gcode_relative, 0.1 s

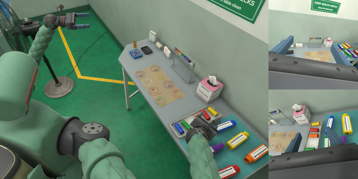R 411 -697 232, 84 -31 -44, -42 -89 -18, 72. L 730 98 498, 48 -87 -7, -87 -48 -9, 110. Camera -162 -522 1016, 63 24 -74, 32 -95 -3

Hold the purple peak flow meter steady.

T1 G91 G1 X-11.9 Y-4.3 Z-19.2 A0.0 B2.2 C-3.8 S63.0
T2 G91 G1 X0.0 Y0.2 Z0.0
